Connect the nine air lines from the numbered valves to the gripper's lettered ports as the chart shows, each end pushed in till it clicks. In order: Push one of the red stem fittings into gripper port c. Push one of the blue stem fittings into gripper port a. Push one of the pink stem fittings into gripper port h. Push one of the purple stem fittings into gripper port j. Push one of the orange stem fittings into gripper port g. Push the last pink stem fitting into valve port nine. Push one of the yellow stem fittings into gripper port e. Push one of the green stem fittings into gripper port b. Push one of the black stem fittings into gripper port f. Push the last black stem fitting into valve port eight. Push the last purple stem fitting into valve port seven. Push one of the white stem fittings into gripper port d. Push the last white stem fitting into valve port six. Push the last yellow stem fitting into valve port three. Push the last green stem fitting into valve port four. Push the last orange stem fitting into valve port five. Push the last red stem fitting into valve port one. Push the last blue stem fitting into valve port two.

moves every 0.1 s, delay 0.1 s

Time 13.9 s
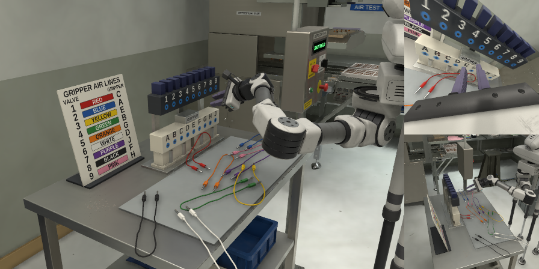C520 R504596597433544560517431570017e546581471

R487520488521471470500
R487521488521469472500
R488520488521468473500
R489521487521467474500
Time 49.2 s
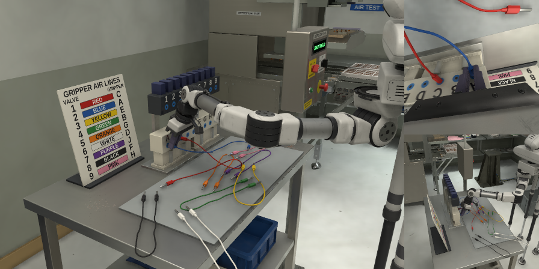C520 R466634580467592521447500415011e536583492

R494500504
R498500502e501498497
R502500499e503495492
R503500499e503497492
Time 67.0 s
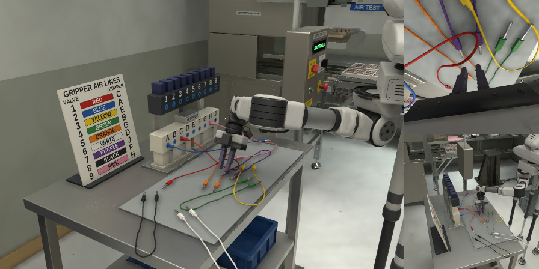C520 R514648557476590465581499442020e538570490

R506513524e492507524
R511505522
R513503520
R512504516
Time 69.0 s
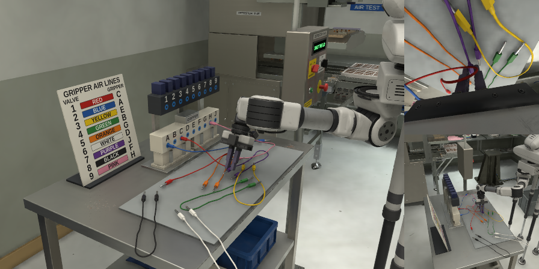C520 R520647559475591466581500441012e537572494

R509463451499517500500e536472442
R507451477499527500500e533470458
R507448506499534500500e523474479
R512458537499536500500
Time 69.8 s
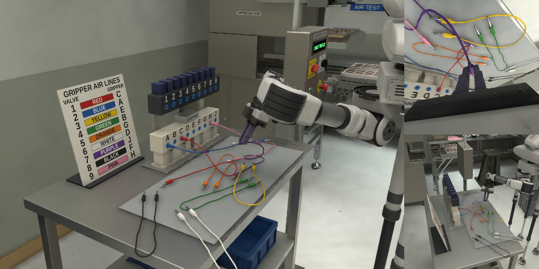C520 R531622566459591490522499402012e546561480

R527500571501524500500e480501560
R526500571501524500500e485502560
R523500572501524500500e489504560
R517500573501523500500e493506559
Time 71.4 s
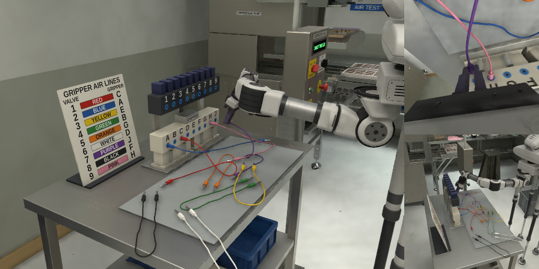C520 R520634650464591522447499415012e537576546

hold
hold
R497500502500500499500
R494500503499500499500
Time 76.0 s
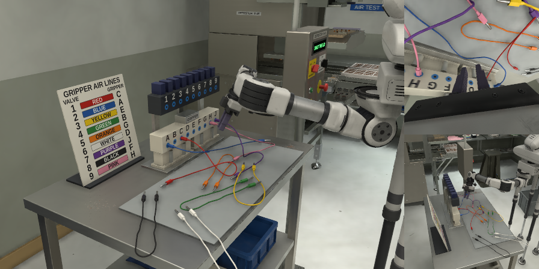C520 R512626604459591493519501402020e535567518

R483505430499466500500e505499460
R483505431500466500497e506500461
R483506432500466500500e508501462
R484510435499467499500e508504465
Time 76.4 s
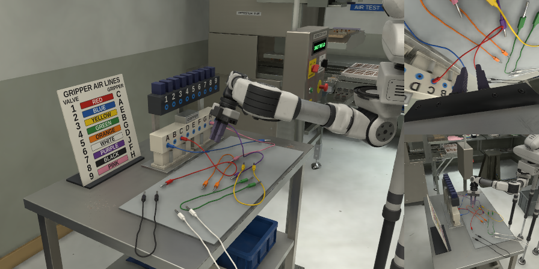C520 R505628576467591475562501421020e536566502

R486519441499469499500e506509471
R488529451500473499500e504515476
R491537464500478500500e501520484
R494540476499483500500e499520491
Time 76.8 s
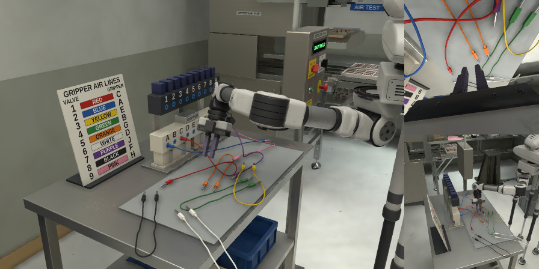C520 R500635553481591463589500454017e539569489

R497535486499488500500
R498525492500493500500
R499513497500497500500
hold
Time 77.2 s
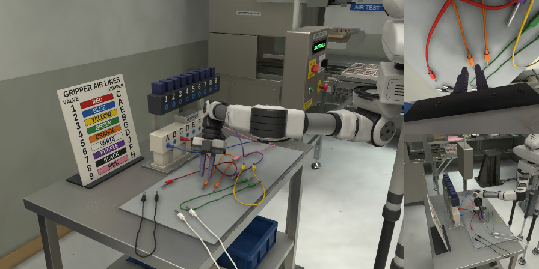C520 R498648545488591459596500471017e538577487

hold
hold
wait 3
R500499500
hold
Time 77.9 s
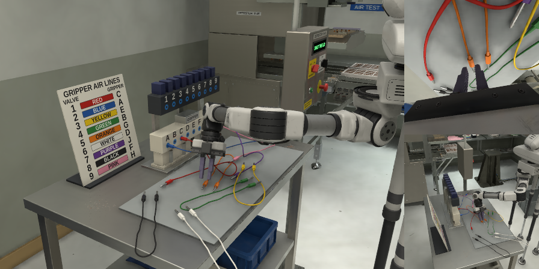C520 R498649545488591459596500472017e538578487

hold
hold
R501507501
R502514502501500500500
R502517502
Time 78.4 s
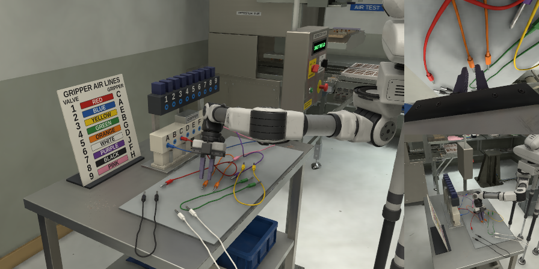C520 R498651545488591459596500472017e538578487

R501515501
R501509501
hold
hold
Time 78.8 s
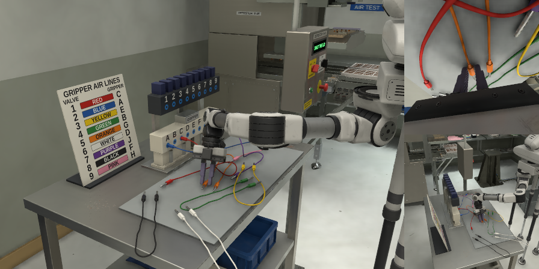C520 R498655546488591460596500472017e538581487

R500503500500501500483
hold
hold
hold
hold
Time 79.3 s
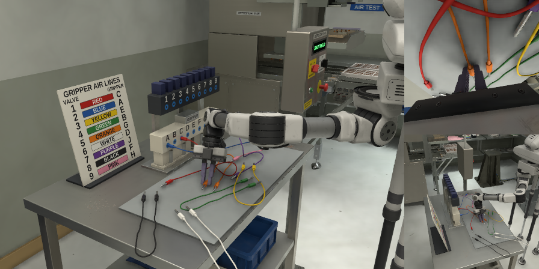C520 R499655546488591459596500471012e538581487

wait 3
R506491494
R515481485e510484481
R528477472e518478467
R537480463500500500500
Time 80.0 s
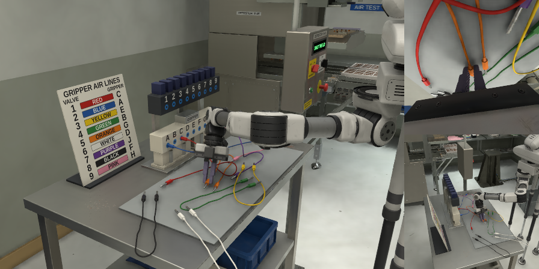C520 R501652543487591460596500471011e539579484

R541478459500506500500
R539471463499514500500
R527460477499525500500e535471465
R515454495499533500500e529470477
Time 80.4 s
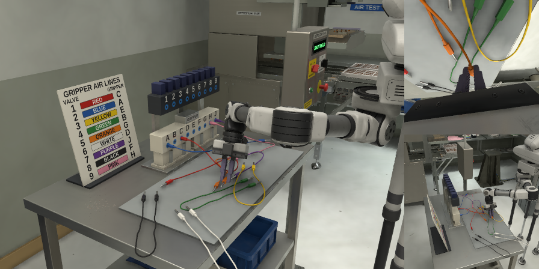C520 R516642529483591462593501463011e551571466

R510457515499537500500e518476490
R512466531499538500500e506486500
R517479548499537500500e491492514
R522489559499535500500e480496526
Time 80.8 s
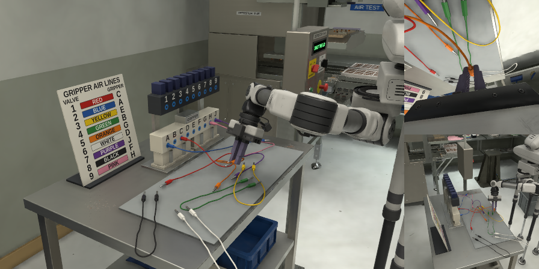C520 R522626532467591473565501424011e559561460

R526496565500533500500e474499535
R527499567500532500500e472500539
R526500567500531500500e472501544
R524500568500531500500e473503547
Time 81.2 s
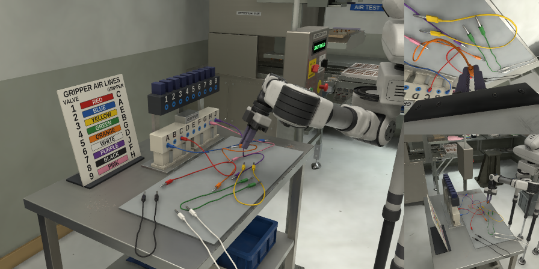C520 R531623557459591490524500403011e550560473

R519500569501530500500e477503548
R512501570501529500500e479506549
R501501570501527500500e482509548
R490501569500524500500e485511546
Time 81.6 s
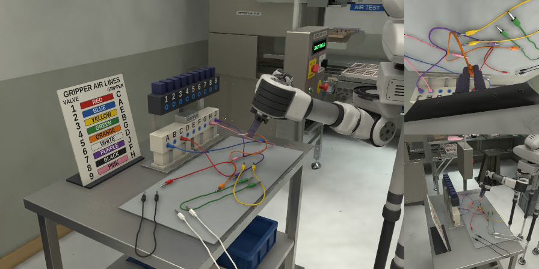C520 R539623585458591507482500402011e540561493

R475501564500519500500e489511543
R464502558501514500500e491513538
R456503553501510500500e493514534
R454507548501508500500e494516534
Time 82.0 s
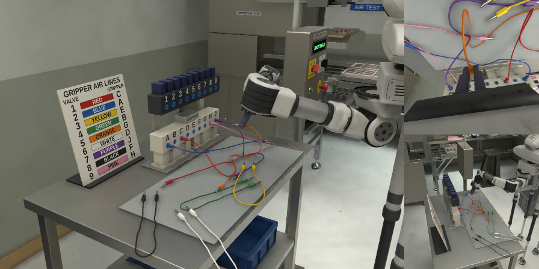C520 R531624610463591518455500411011e535565511

R457514540501505501500e496517530
R462521531501503501500e496518525
R471523521
R478521512
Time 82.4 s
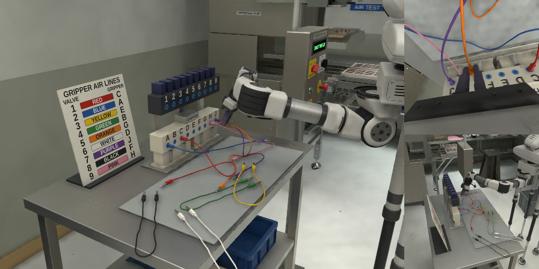C520 R515629627465591522447500415011e533572524

R487513505
hold
R499500500500500500500
hold
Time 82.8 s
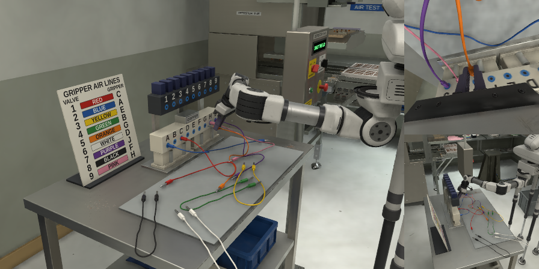C520 R509634631464591522447500415011e533576527

hold
R496501501
R494501503501499501500
R493501504
R495500503
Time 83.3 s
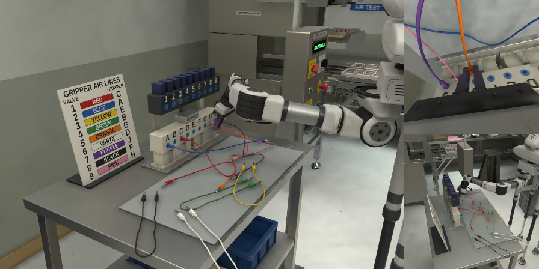C520 R508635631464591522447500415011e533576528

R494500503
R494499504
R491500505
R489500506
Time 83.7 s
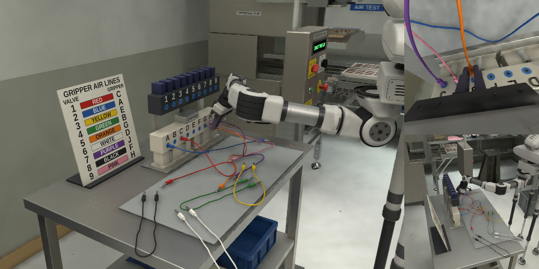C520 R506635633464590523448500415011e533577529

R488500507e501499508
R487500508
R486500508
R484501509
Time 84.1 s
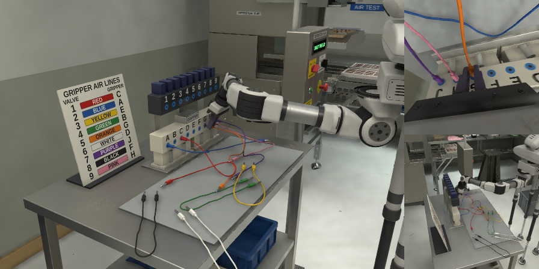C520 R502635635464591522448500415011e533577532

R487501507
hold
R497500501
R501500499
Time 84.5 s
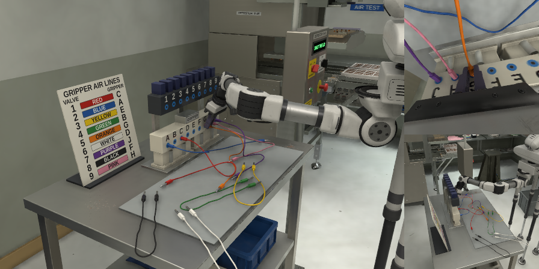C520 R500635636465591522448500415011e534578534

R502500498
hold
hold
R500499500
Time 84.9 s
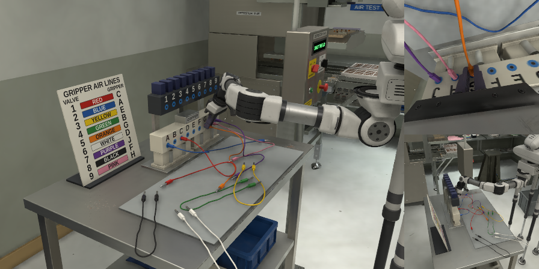C520 R500635636463590523448501415011e533578533

hold
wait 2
R501499499500500500515
R501499499500500500512
hold
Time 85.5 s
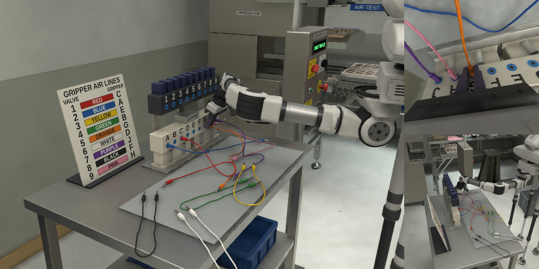C520 R500635636464590523448500415011e533578533

hold
hold
R507492496
R517484489500499500500
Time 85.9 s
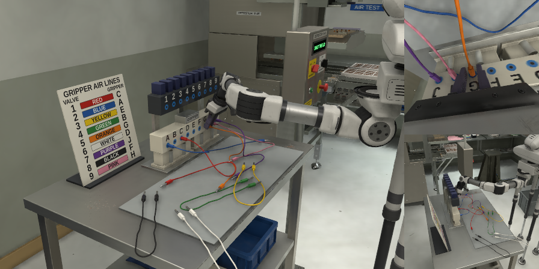C520 R500635636464590523448500415023e533578533

R526478479500492500500
R531479470500483500497e502477483
R529486467500473499500e504476491
R523495467499466499500
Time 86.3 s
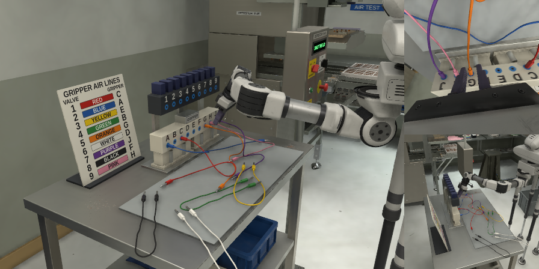C520 R511626627460590518461501408023e533572527

R517503468499461498500
R515505469499460499500
R515508469500460499500e501497506
R515510470500461499497e501498505
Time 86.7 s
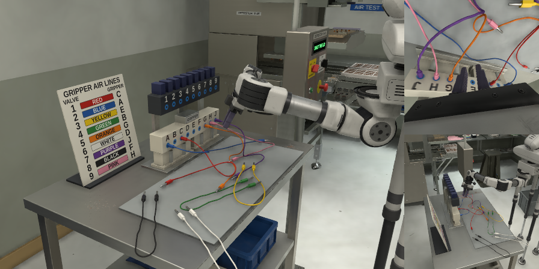C520 R518627615457590495512500401020e534568527

R514515471500463499500e499504503
R513522472500465499500e497511501
R512533474500469499500e496518499
R510541478500474499500e495522498
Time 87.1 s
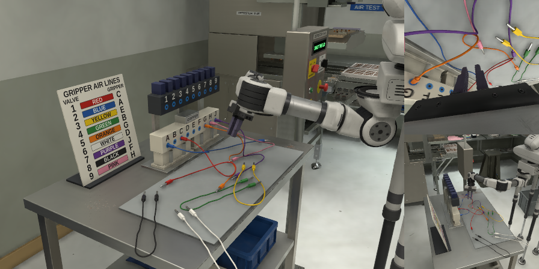C520 R524633603465591476558501419017e534569528

R508541484500482499500e496522499
R505534490500490499500
R503521495500495500500
hold
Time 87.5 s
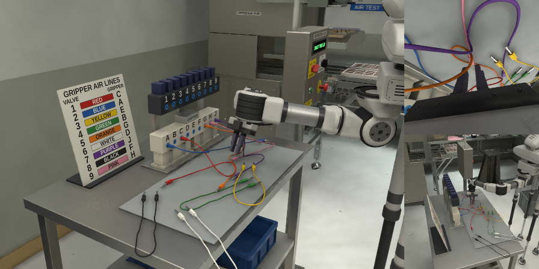C520 R526648597472591469575500434017e533577527

R500501500500500500500
R500499500
hold
R500502500500501500500
R500508501500503500500
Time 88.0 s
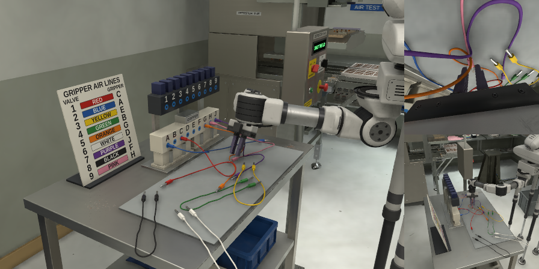C520 R527649597472591468575500434017e532579527

R501513501499503499500
R501516501
R500514501500501500500
R500508500
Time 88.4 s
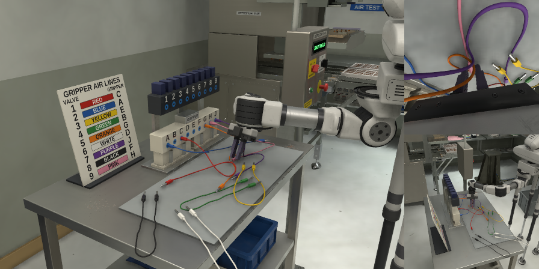C520 R527654597472591468573499432017e532581528

hold
R500502500500500500483
hold
hold
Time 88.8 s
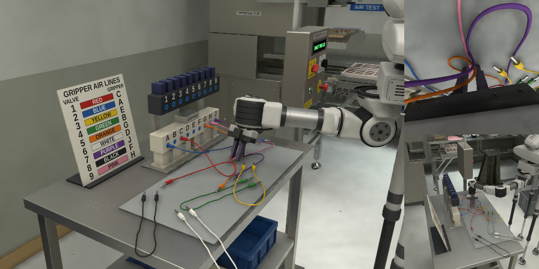C520 R527655597471591469573500432017e532582528

hold
hold
hold
R499502500
